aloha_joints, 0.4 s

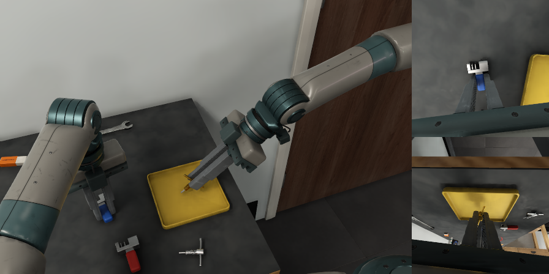R joints 90 -2 -102 94 75 -34 -157, 518 320 842, 6 70 -71, -99 13 4, 11. L joints 66 74 -65 102 84 -93 39, 529 522 815, 0 0 -100, 21 -98 0, 18. Torso joints 592. Camera 12 473 1506, 67 -23 -71, -34 -94 0
[1.150, 1.288, -1.127, 1.789, 1.463, -1.631, 0.679, 0.14, 1.568, -0.030, -1.784, 1.635, 1.313, -0.593, -2.748, 0.08, 0.592]

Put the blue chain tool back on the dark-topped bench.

[1.149, 1.289, -1.127, 1.788, 1.464, -1.630, 0.678, 0.35, 1.568, -0.031, -1.784, 1.634, 1.315, -0.594, -2.749, 0.31, 0.592]
